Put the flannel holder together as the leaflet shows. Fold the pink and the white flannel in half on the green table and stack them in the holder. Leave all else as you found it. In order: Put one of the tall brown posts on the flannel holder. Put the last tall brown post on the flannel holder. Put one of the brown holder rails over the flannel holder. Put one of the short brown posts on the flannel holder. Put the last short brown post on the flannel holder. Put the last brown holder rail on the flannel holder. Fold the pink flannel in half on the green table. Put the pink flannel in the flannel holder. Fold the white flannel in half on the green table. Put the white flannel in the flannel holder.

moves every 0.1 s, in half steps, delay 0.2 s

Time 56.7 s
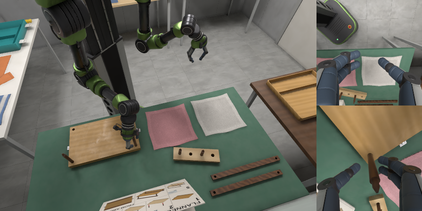C554 R458720353504600504526495596036t500473645i512526646m488526646e396666425 L552677467500600500599500514036t500527645i512474647m488474646e473669501

hold
R501498502
hold
hold
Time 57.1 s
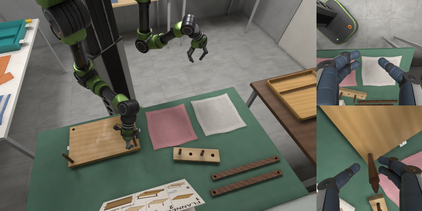C554 R458720353504600504526495596036t500473645i512526646m488526646e396666425 L552677467500600500599500514036t500527645i512474647m488474646e473669501

hold
hold
hold
hold
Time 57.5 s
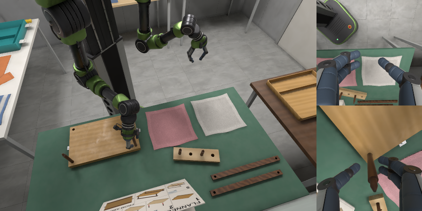C554 R458720353504600504526495596036t500473645i512526646m488526646e396666425 L552677467500600500599500514036t500527645i512474647m488474646e473669501

R498478501t500495500i500504500m500504500
R499454503
R501432502m500504500
R503422501
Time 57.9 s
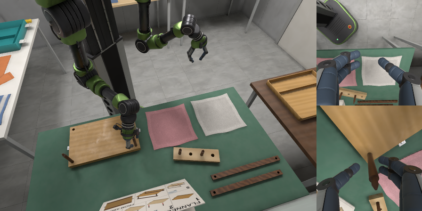C554 R458718353504600504526495596040t500471645i512528646m488528646e396666425 L552677467500600500599500514036t500527645i512474647m488474646e473669501

R514422497500498500500
R531430492500494500500
R567454485501486502500
R602480474499478503500
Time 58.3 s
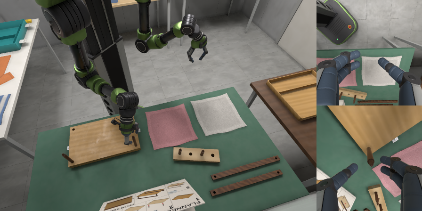C554 R459705353504600504526495597045t500468645i512530646m488530647e398666424 L552677467500600500599500514036t500527645i512474647m488474646e473669501

R628506466498476501500
R638520463498476501500
R634526464498480501500
R622524467497482499500
